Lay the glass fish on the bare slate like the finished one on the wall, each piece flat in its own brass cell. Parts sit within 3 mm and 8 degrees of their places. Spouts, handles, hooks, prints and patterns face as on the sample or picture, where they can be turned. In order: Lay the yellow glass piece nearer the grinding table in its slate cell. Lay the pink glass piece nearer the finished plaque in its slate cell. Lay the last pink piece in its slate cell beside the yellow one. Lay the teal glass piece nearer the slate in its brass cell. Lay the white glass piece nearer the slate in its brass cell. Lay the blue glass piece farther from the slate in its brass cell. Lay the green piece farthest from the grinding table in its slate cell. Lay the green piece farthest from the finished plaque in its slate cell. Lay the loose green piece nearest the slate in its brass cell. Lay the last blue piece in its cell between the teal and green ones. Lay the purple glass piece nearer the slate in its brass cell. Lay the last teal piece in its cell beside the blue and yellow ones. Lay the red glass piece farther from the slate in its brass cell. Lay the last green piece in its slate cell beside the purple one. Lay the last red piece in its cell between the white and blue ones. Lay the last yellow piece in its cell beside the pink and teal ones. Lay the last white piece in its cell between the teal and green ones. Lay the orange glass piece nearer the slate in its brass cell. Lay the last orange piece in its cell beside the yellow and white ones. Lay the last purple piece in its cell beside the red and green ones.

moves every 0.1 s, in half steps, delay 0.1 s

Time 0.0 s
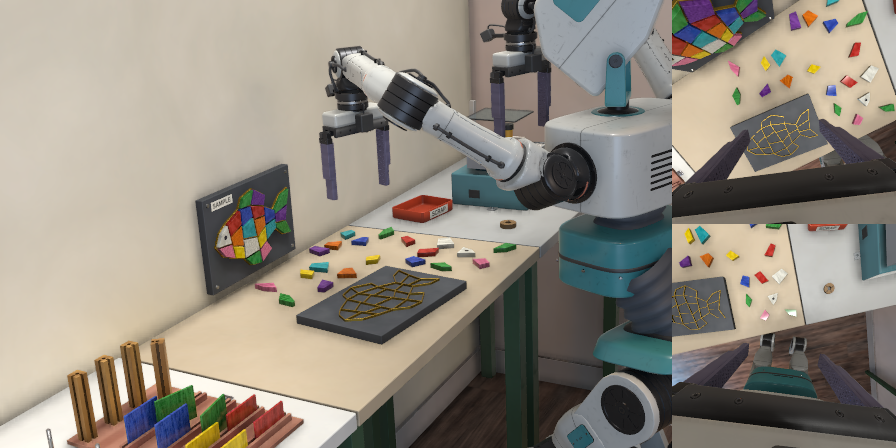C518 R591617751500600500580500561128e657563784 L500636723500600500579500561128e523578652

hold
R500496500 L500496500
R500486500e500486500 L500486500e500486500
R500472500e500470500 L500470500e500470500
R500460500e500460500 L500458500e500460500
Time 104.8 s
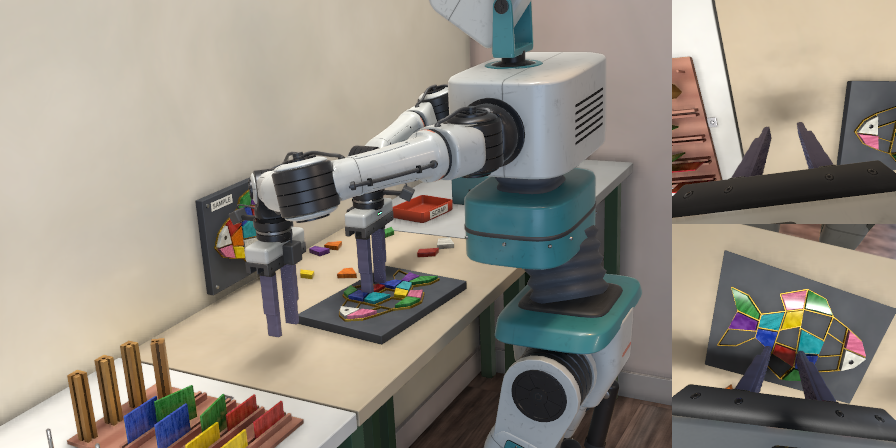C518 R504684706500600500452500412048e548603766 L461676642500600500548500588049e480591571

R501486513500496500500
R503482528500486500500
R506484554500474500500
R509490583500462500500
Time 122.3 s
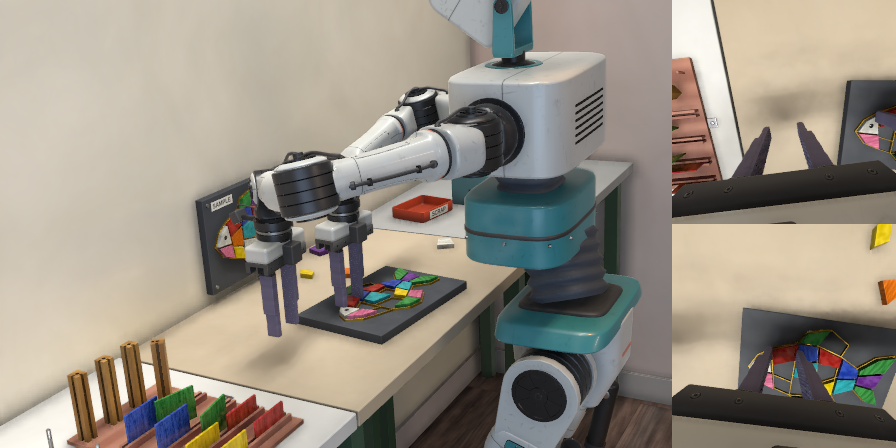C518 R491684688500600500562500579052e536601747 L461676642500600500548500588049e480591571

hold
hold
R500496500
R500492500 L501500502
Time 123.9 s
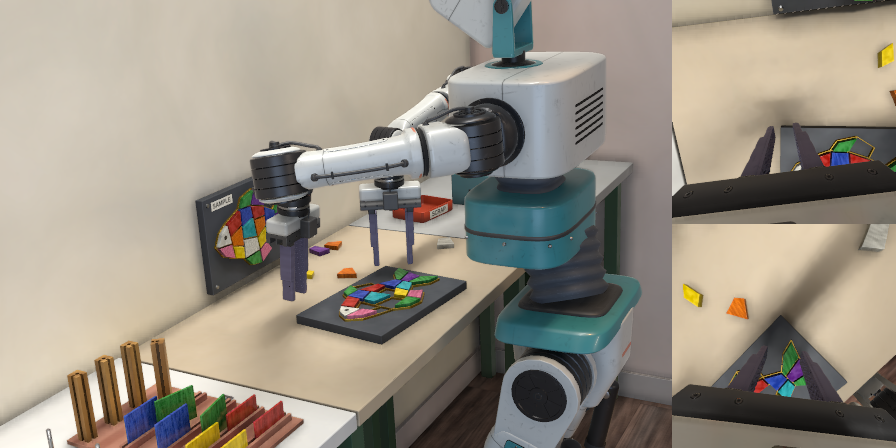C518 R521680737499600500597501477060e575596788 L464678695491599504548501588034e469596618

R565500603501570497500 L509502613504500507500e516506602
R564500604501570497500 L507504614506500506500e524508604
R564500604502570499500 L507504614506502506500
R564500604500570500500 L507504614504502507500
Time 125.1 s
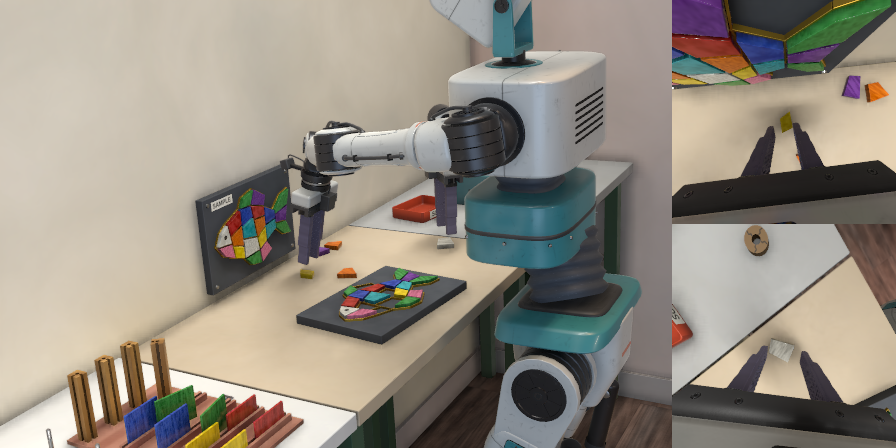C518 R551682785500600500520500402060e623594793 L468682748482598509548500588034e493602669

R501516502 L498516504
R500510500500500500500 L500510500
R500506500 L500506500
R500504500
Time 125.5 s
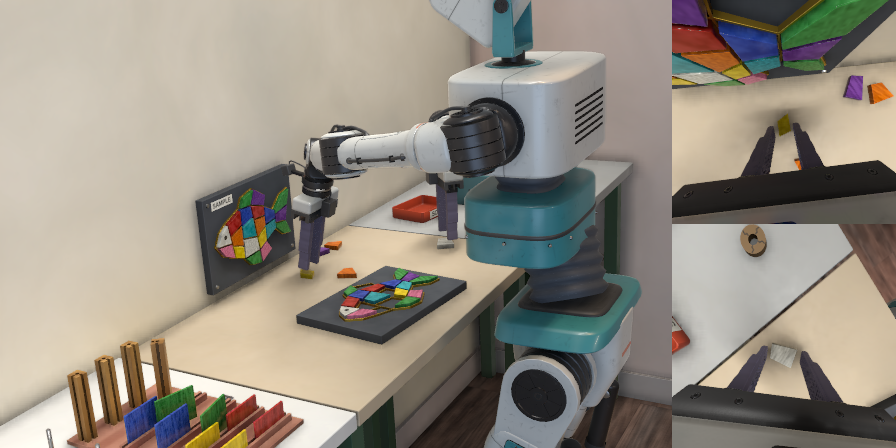C518 R552686786500600500519500402060e623595793 L468685748482598510548500588034e494603669

L500502500
hold
hold
hold
R500506500 L498508501500502500500
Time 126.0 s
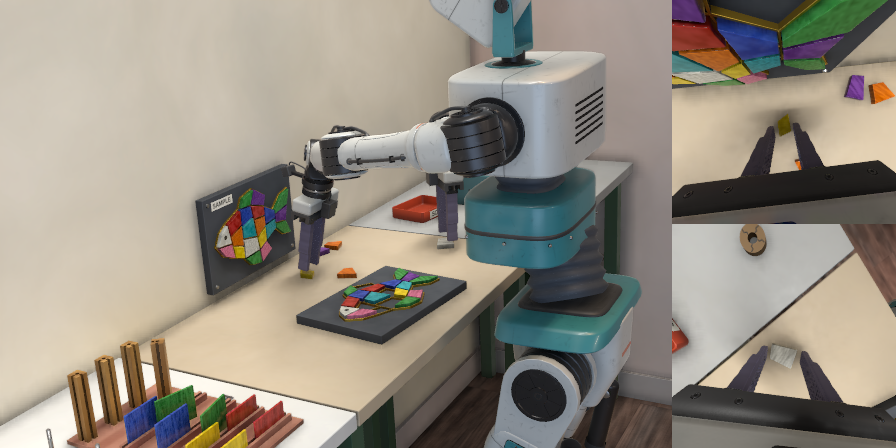C518 R552686786500600500519500402060e623595793 L468685748482598510548500588034e494603669

R500512500 L498514501
R500516500 L500518500500502500500
R500514500 L498516501
R500510500 L498512501
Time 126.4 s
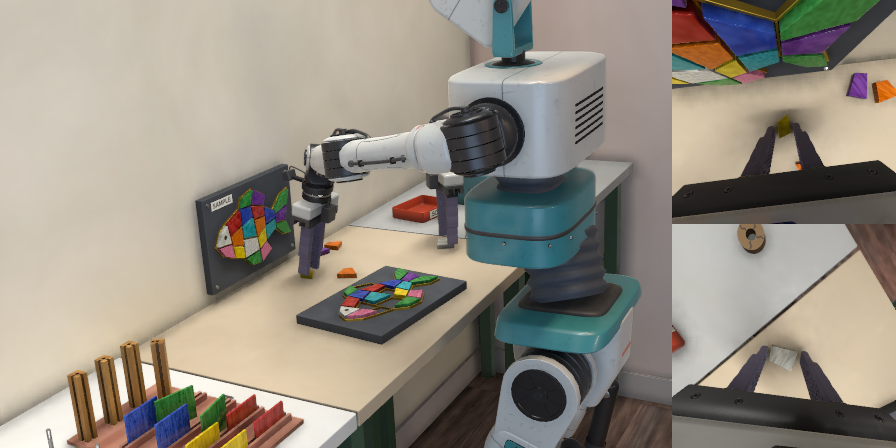C518 R552689786500600500519500402060e622595793 L468688748482598510549500587034e495605670

R500506500 L500508500
hold
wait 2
R500500500500500500484 L500500500500500500484
hold
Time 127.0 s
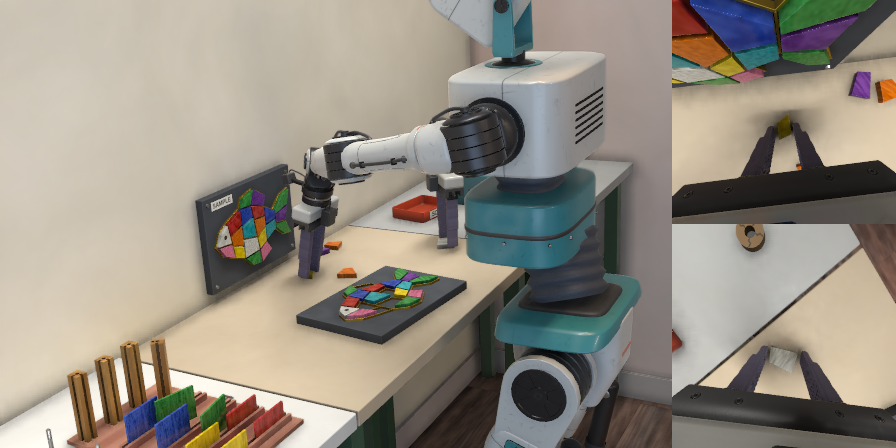C518 R552690786500600500519500402060e622596793 L468689748482598510549500587034e496606670

hold
hold
hold
hold
R500496500500500500494 L500492500500500500494
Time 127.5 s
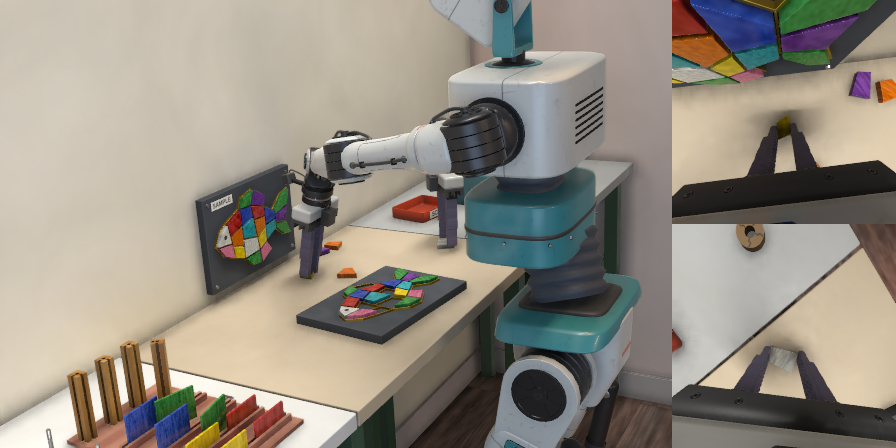C518 R552690786500600500519500402050e622596793 L468689748482598510549500587023e496606670

R500488500 L502476499
R500478500 L507462489500494500500
R500472500 L514454473500488500500
R500472500 L527458452500478500500
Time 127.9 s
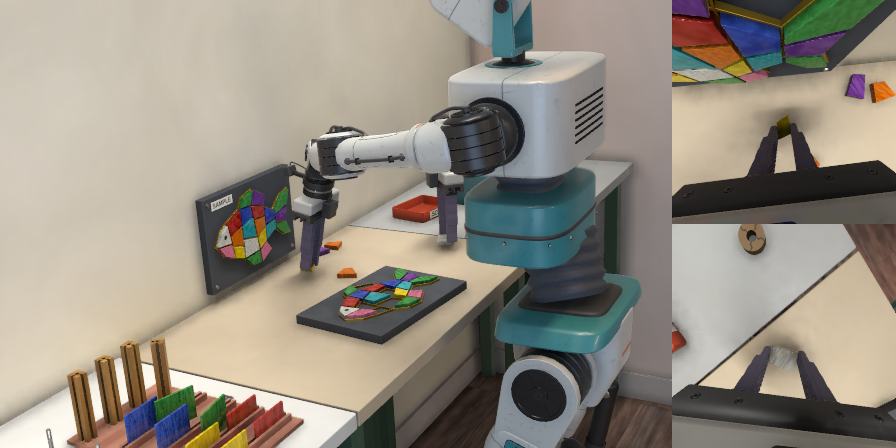C518 R552685786500600500519500402050e623595793 L470681745480598509543500590023e490601666

R500476500 L541472427499466498500
R500484500 L550486408499458498500
Re497490502 L558494394499452498500
R500498500 L564498388499448498500
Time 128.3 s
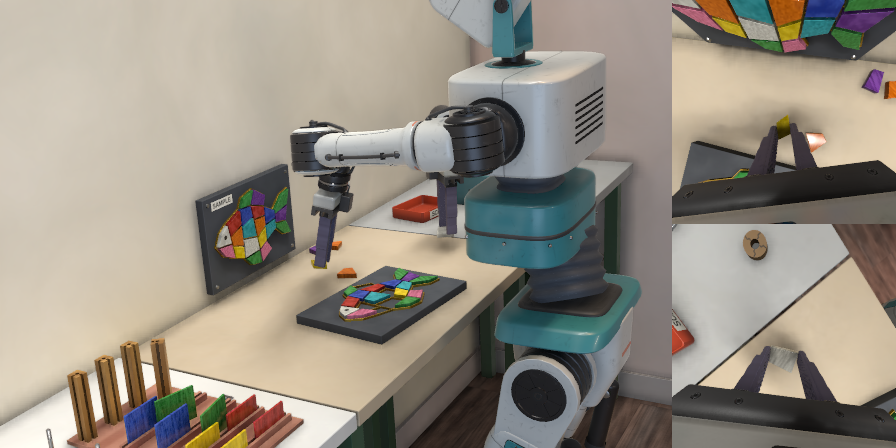C518 R552682786500600500519500402050e624593793 L480678727479598505517499598023e479597652

L565502385499446498500
L565502385497446499500
L565502385496446498500
L563502391498448497500
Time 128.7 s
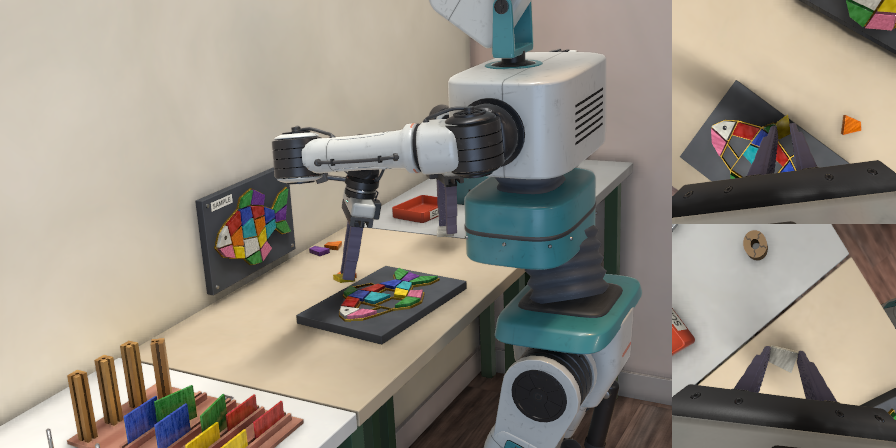C518 R552682786500600500519500402050e624593793 L495678700479598495473499596023e473597640

L558502398499452498500
L548502416497460499500
L537504437497468499500
L526506454497478499500
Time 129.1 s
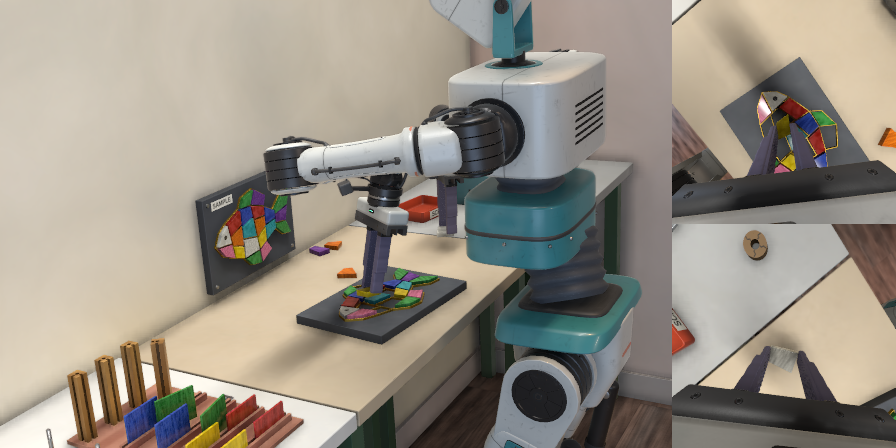C518 R552682786500600500519500402050e624593793 L505678683482598490448499585023e471600633

L516508472499488498500
L508510486499494498500
L503510494500496500500
L502508499
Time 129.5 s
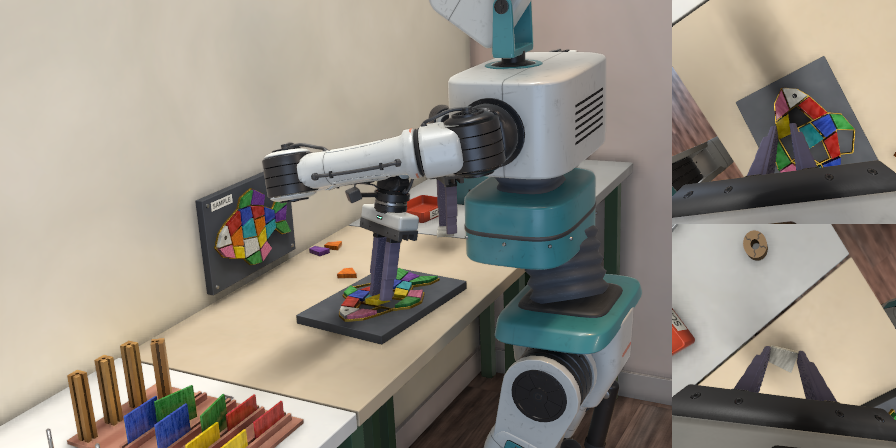C518 R552682786500600500519500402050e624593793 L506680680482598489444500583023e471602631

L502506499
hold
L500502500
hold
hold
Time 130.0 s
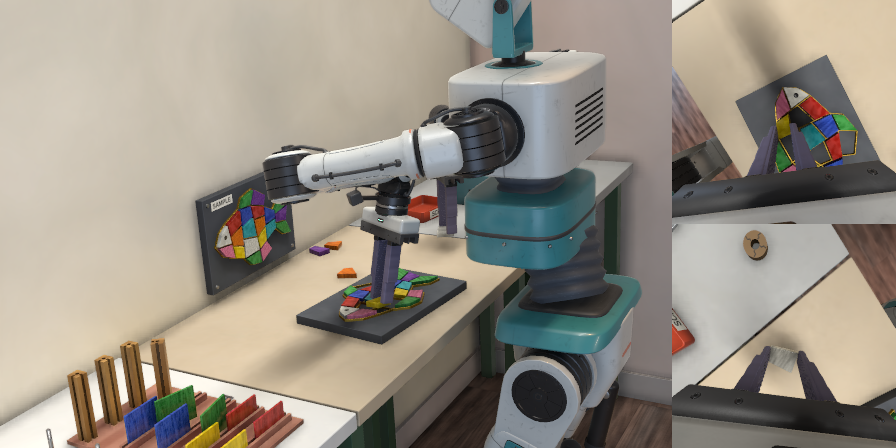C518 R552682786500600500519500402050e624593793 L507681680482598489444500583023e471602631

hold
L500506500500498500500
L500512500
L500514500499498498500
L500514500
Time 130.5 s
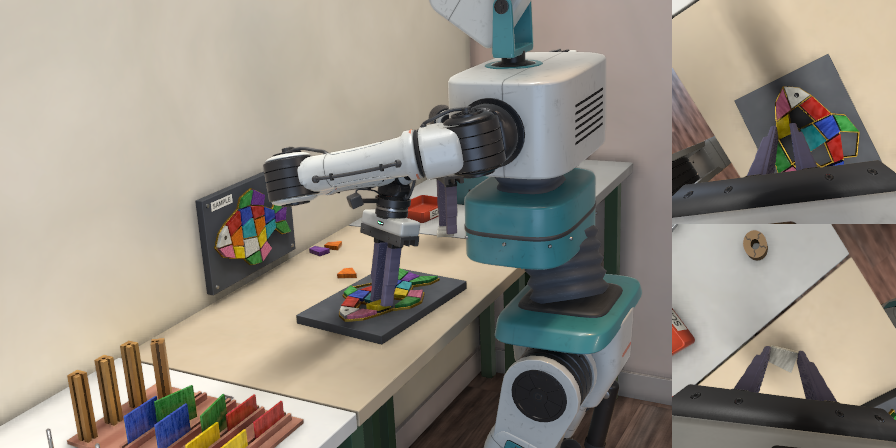C518 R552682786500600500519500402050e624593793 L507683680483598488443500582023e471603631

L500510500
L500506500
hold
hold
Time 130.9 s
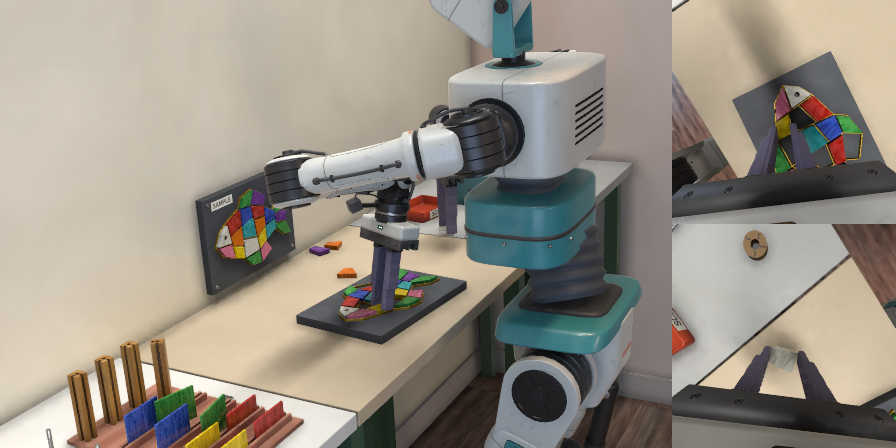C518 R552682786500600500519500402050e624593793 L507685680483598488443500582023e472604631

L500500500500500500510
L500500500500500500508
hold
hold
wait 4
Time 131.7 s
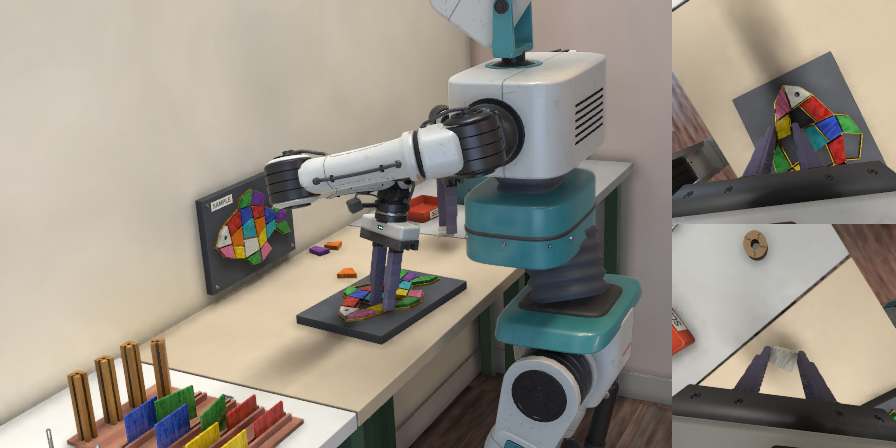C518 R552682786500600500519500402050e624593793 L507685680483598488443500582031e472604631

hold
R499496498 L499494498500498500500
R498492497 L499486498500496500500
R495486487500504500500 L494478494500486500500
R488486472499506498500 L487476489500472500500
R482490453499508498500 L478482483502450499500
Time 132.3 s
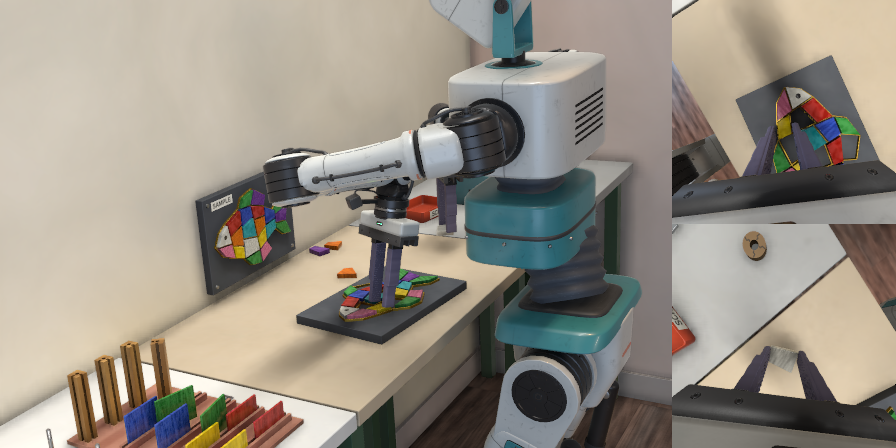C518 R551680784500600500517500401050e622592793 L506681679484598487437500577031e471602629

R477494437500512500500 L470488476503432498500
R471496424498516501500 L466492469505420497500
R467498417498516501500 L462496467505414497500
R466500415500516500500 L460498468504410500500
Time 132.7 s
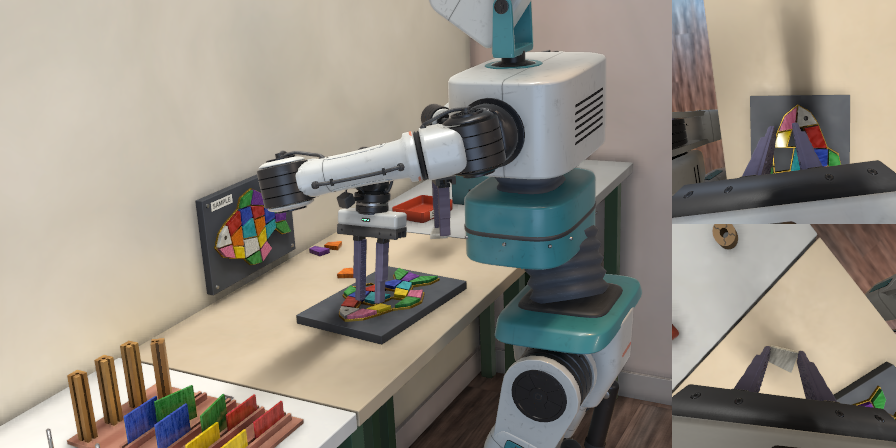C518 R545679769500600500507500400050e613594795 L499679674494599484406500535031e469603616

R465500414500518500500 L460498468504408500500
R467500413498518501500e420510494 L462498467504408500500
R468500414498516501500e420506491 L461498465504408502500
R468500414498516501500 L459496466505410504500
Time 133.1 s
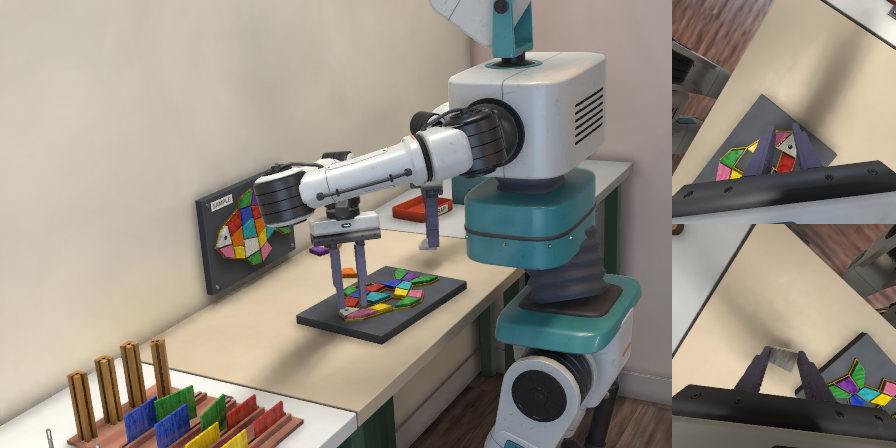C518 R538679751500600500494500400050e595596794 L490678667505599487406501467031e471604600

R468500414498518501500 L462498467505410504500
R465500414500518500500 L462498467502408503500
R466500415500518500500 L460496468502408503500
R466500415498518501500 L460496468501410506500
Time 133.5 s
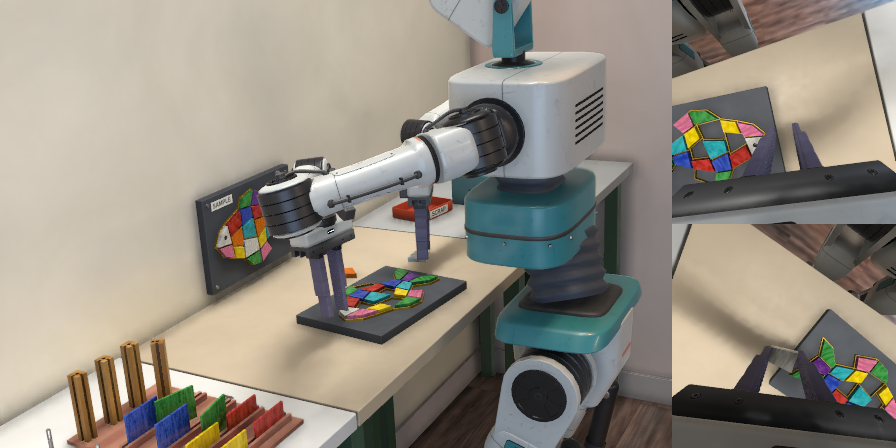C518 R530679729500600500480500402050e576600788 L481677658509600496457500410031e474603586

R466498415498516501500e417510454 L460496468501410506500
R468498414500516500500 L462498467501408506500e519484454
R466500415500518500500 L461498465499408505500e517486462
R465500414498518501500 L460496468499408505500
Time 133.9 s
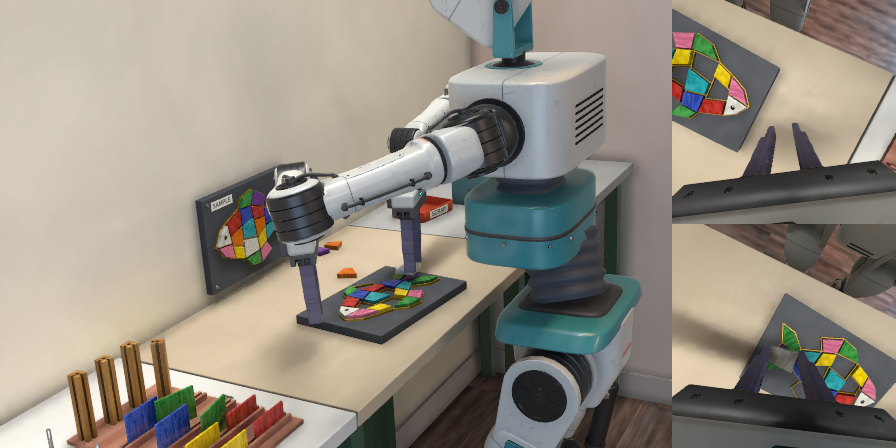C518 R523679711500600500467500406050e558602776 L472677651505600501524500403031e479601576

R466500415498516501500 L460498468498410504500
R470500422498514501500 L464496470496416505500
R475500429498514501500 L468498473495426503500
R479500445498512501500 L473498479497440502500
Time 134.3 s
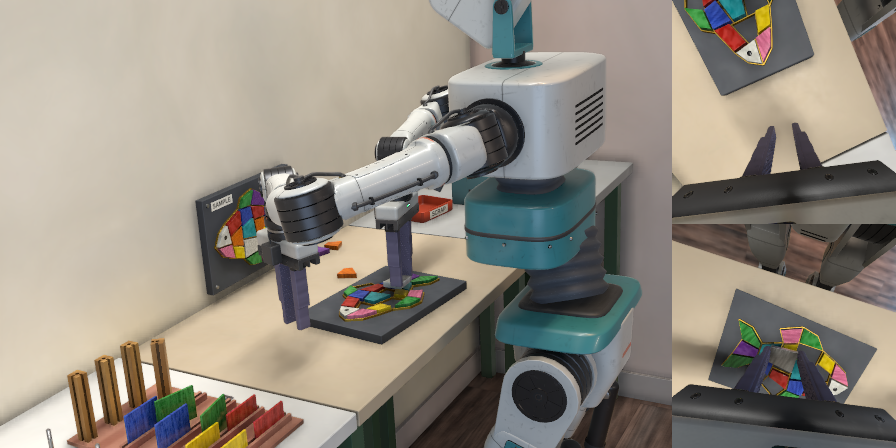C518 R517679695500600499458500409050e546605763 L465676645502600501572500431031e481600571

R484502461500508500500 L481498483498456501500
R489506474500504500500 L489498490498472501500
R494508485 L494500494498484501500
R497508495499502503500 L496500498498492501500
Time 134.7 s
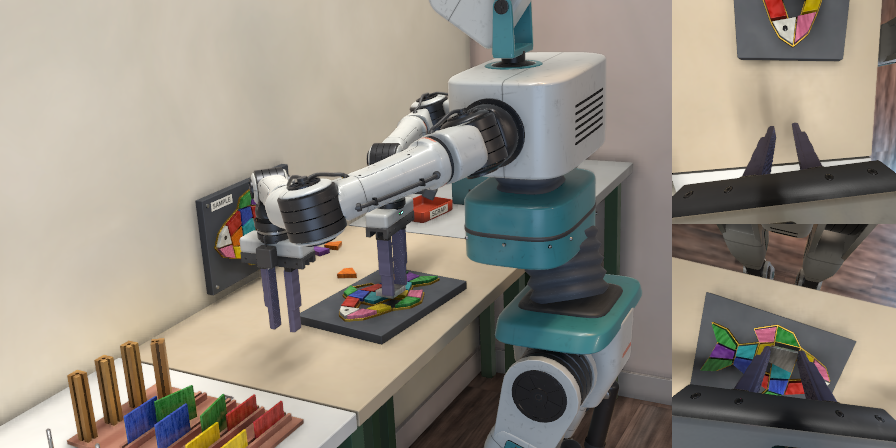C518 R514680687500600499453500412050e542607757 L461676642501600500589500455031e482600570

R499506498
R502504499500500500500
R500502500
R500502500
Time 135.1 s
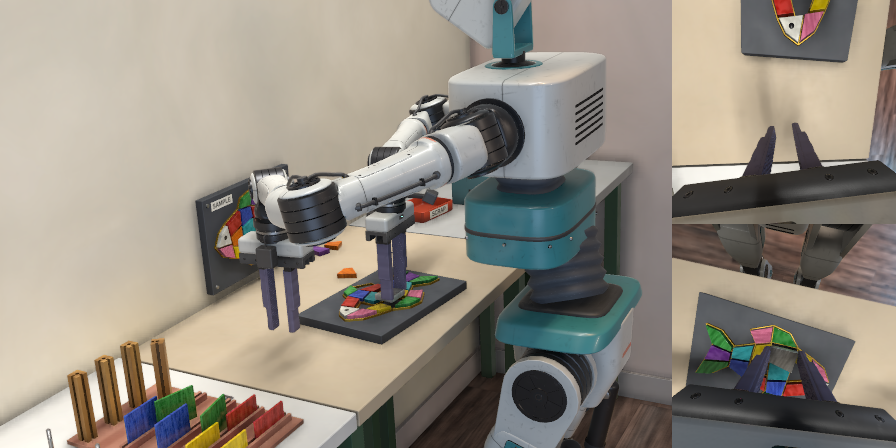C518 R514681687500600499452499412050e543607757 L461676642500600500590500457031e482600570

hold
L500500500
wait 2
R500504500502500499500
R500508500
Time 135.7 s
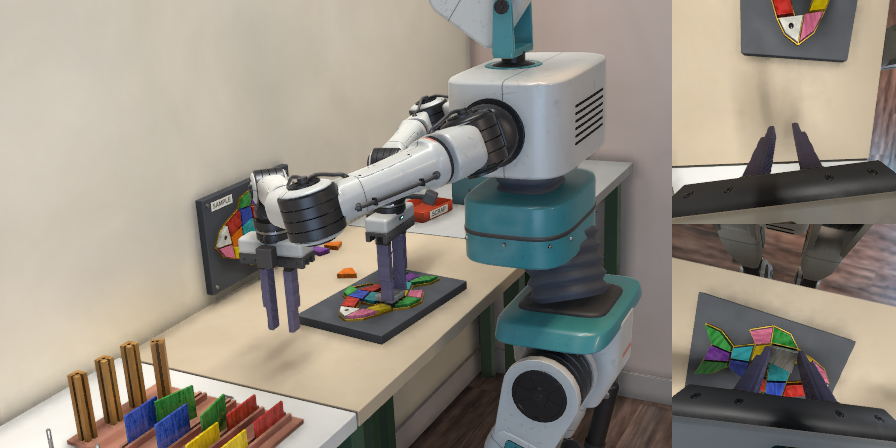C518 R514682687500600500452500412050e542608756 L461676642500600500590500457031e482600570

R500512500
R500512500
R500508500
R500504500
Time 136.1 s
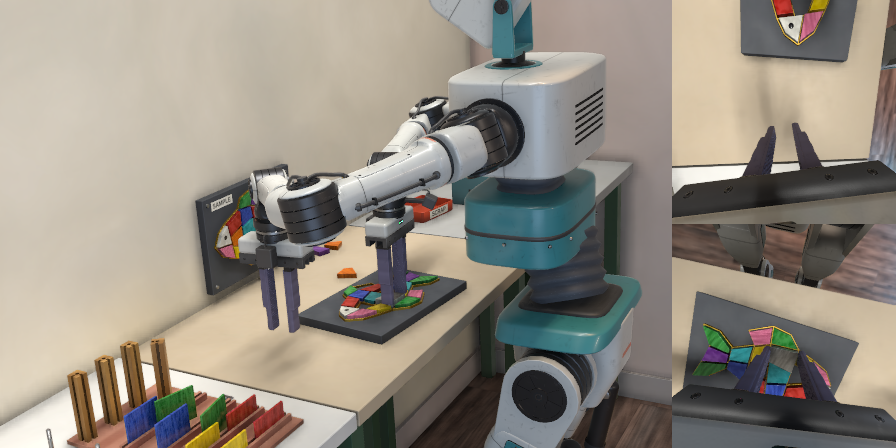C518 R514684687500600500452500412050e542609756 L461676642500600500590500457031e482600570

hold
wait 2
R500500500500500500510 L500500500500500500521
R500500500500500500508
hold
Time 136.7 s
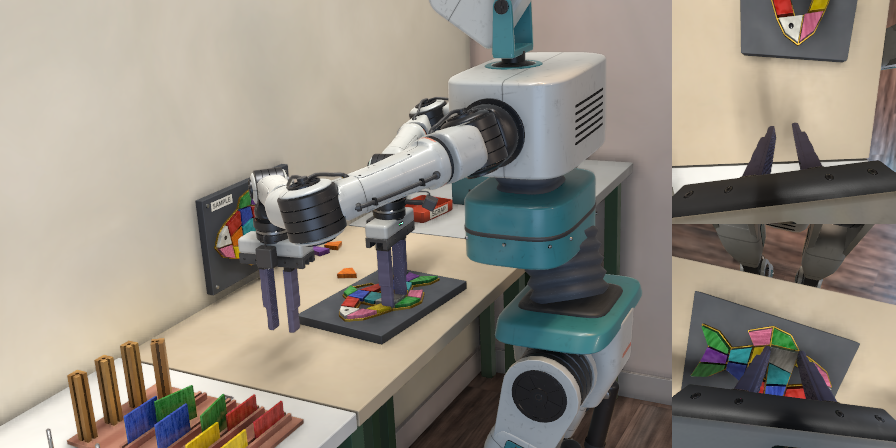C518 R514684687500600500452500412052e542609756 L461676642500600500590500457033e482600570

hold
hold
hold
R500496500
R501492502 L501500502
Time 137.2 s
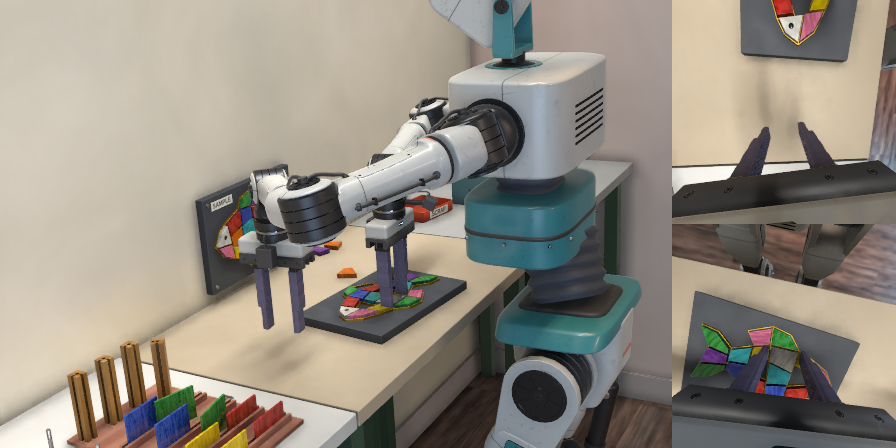C518 R514684687500600500452500412058e542609756 L461676642500600500590500457052e482600570

R498486513500494500500 L503500512
R494482529500486500500 L508500530502500499500
R488484554500474500500 L515502554e477502539
R481490583500460500500 L523504579503500501500e468508560
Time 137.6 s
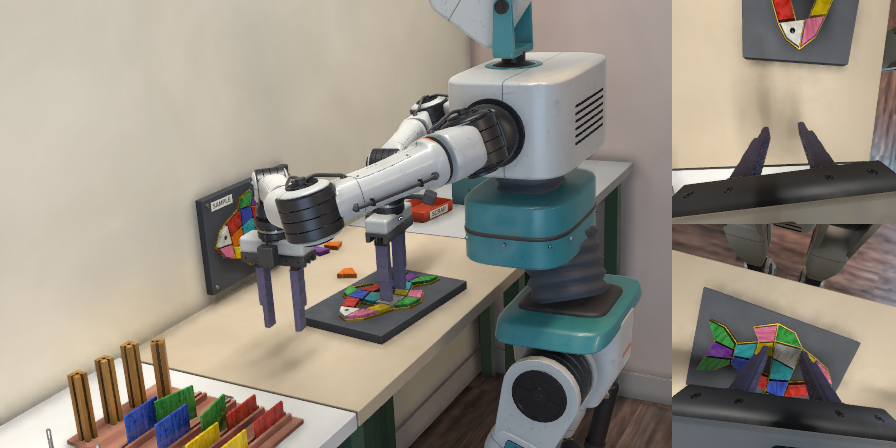C518 R513681691500600500459500409058e545606761 L462676646501600501590500457052e479601575

R477496606500450500500 L529504601503500501500
R473498620500442500500 L534504617503498498500
R472500626500438500500 L535504623503500498500
R472500630502436499500 L536504625504500500500
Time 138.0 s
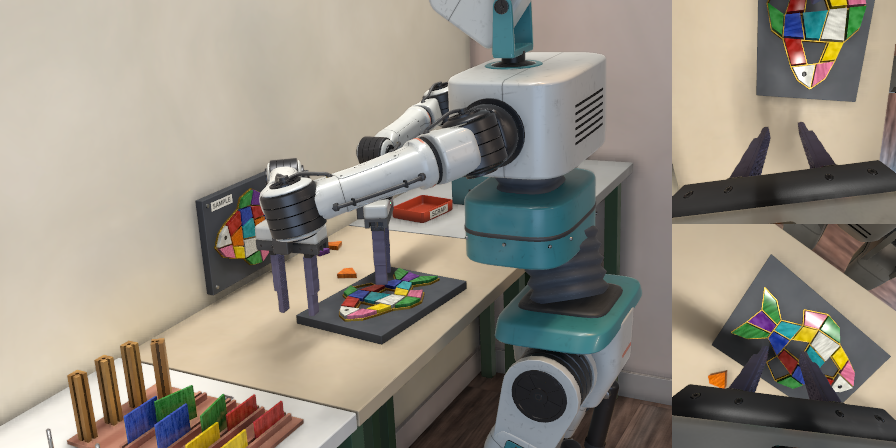C518 R507680718500600500503500400058e556601775 L470677672502600503590500457052e472605596

R472500630503436501500 L536504625504500500500
R471498628501436502500 L536504625504500500500
R474500629500436500500 L536504625506500499500
R471500628500436500500 L536504625
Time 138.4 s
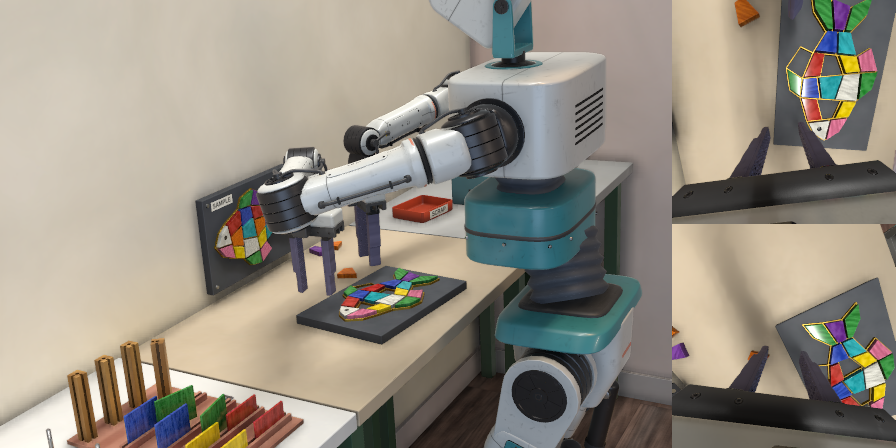C518 R501680746500600500548500412058e566598782 L478678700502600505591500457052e471609621

R471500628501436502500 L536504625504500500500e524500616
R472500630503436501500 L535504626506500499500
R473500623503438501500 L533504620
R474500610501442502500 L532504609504500500500
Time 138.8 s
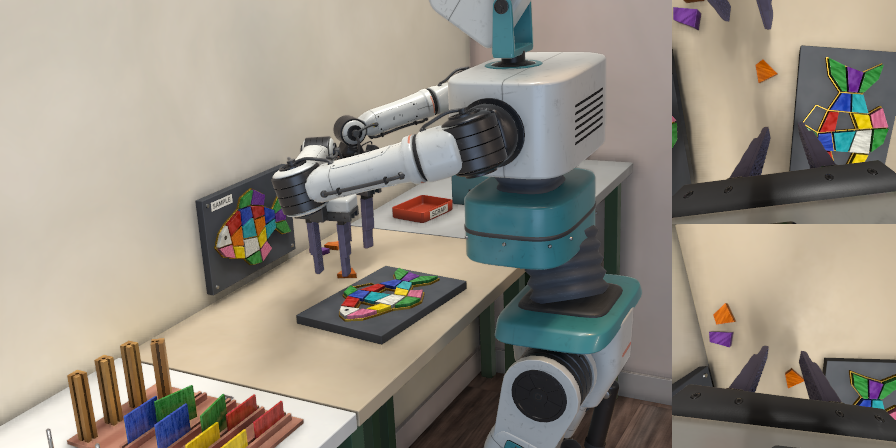C518 R495680774500600500582500443058e568598784 L486679726504600507591500458052e478609646

R480502593501452502500 L526504591504500500500
R486506571503464501500 L518508570
R489510548503474501500 L512512548
R492514530503484501500 L507516528503500501500
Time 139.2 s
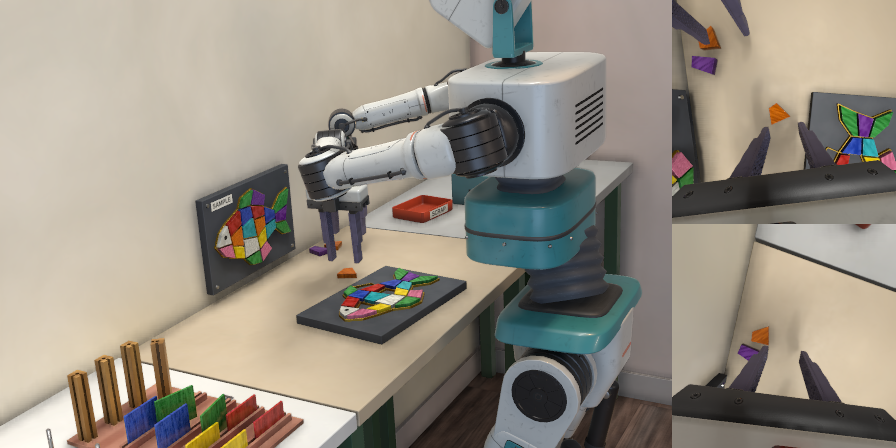C518 R491681791500600499595500469058e565599782 L491681742504600509591500458052e488609662

R496518516502492499500 L502518515
R498518508502496499500 L500518507
R497516502 L500516504
R498512501 L501512502
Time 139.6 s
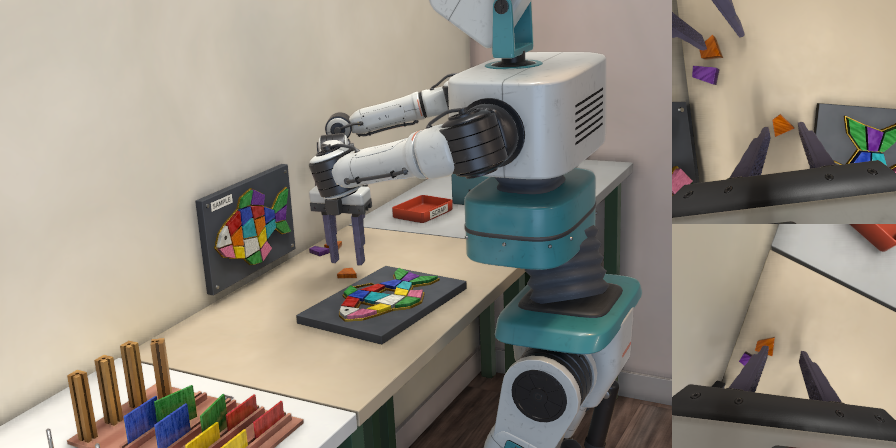C518 R491685793500600500596500473058e563601780 L491684745504599509591500458052e491610664

R500508500 L500506500
hold
L499502498
R500500500
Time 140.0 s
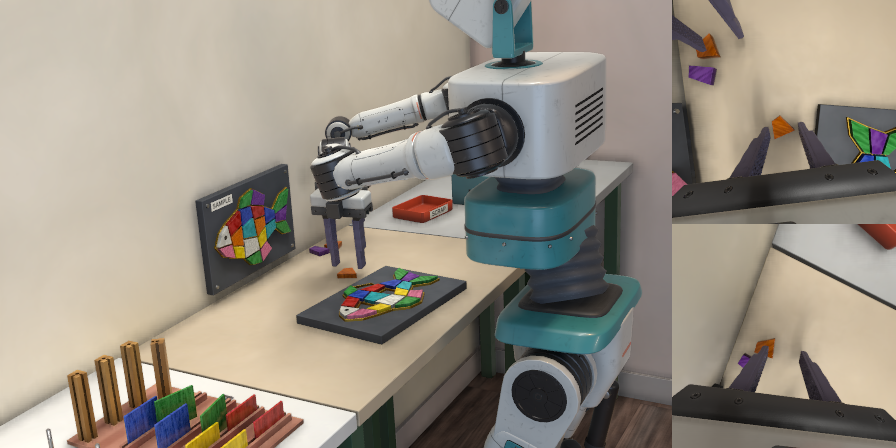C518 R491686793500600500596500473058e563601780 L491685745504599510591500458052e491611663

hold
hold
R500500500500500500489
hold
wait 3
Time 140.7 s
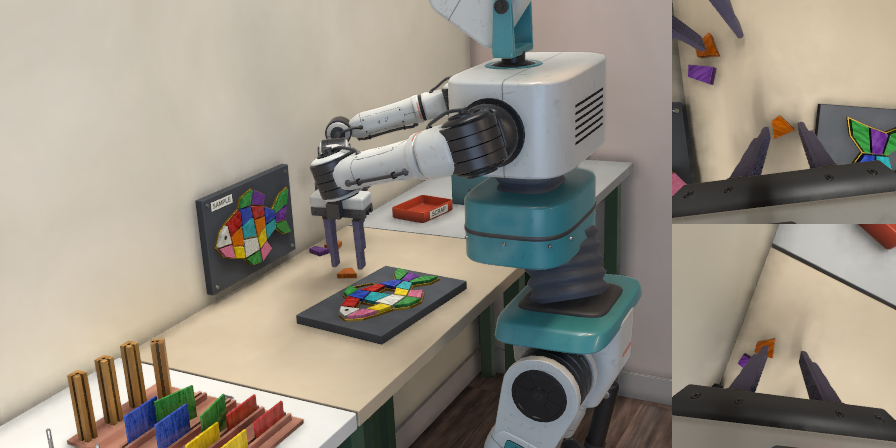C518 R491686793500600500596500473047e563601780 L491685745504599510591500458052e490611663

hold
R500504500 L499502503
R500508500498498501500 L499508503500502500500
R501512502 L500514500
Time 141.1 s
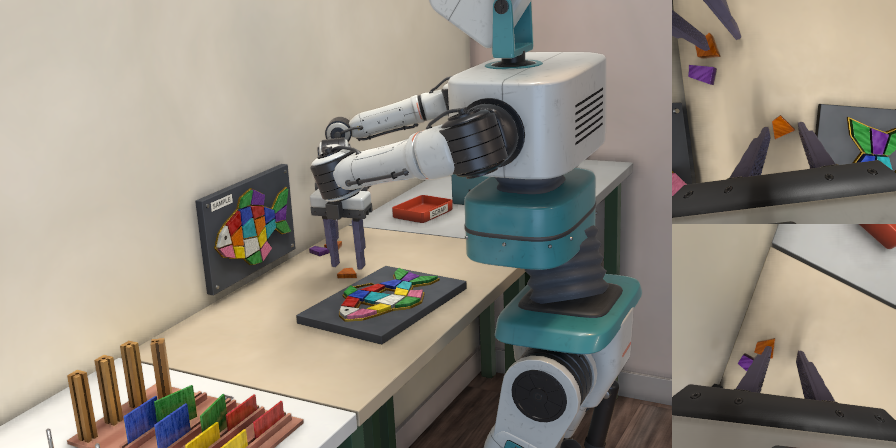C518 R491687793500600500596500474047e563602780 L491686745504599510590500457052e491611664

R501514502 L500516500
R500514500 L500514500
L500510500
R500504500
